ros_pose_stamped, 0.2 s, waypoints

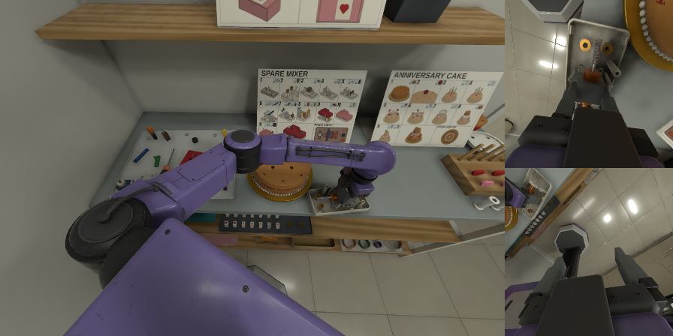R 342 -320 375, 0 0 -100, 0 -100 0, 94. L 517 -87 56, 1 -1 -100, 80 60 0, 44. Base. Head 31 55. Camera 112 37 624, 49 29 -82, 52 -86 0
right_pose: {position: {x: 0.3418, y: -0.3196, z: 0.3746}, orientation: {x: -1.000, y: 0.000, z: 0.000, w: 0.000}}
right_gripper: {position: 0.0940}
left_pose: {position: {x: 0.5175, y: -0.0866, z: 0.0558}, orientation: {x: 0.447, y: 0.895, z: -0.004, w: 0.007}}
left_gripper: {position: 0.0436}
base: {forward: 0.0000, left: 0.0000, turn_left: 0.000}
head: {pan: 0.541, tilt: 0.962}

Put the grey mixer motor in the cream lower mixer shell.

right_pose: {position: {x: 0.3413, y: -0.3193, z: 0.3750}, orientation: {x: -1.000, y: 0.000, z: 0.000, w: 0.000}}
left_pose: {position: {x: 0.5151, y: -0.0848, z: 0.0519}, orientation: {x: 0.447, y: 0.895, z: -0.003, w: 0.006}}
left_gripper: {position: 0.0336}
head: {pan: 0.539, tilt: 0.962}
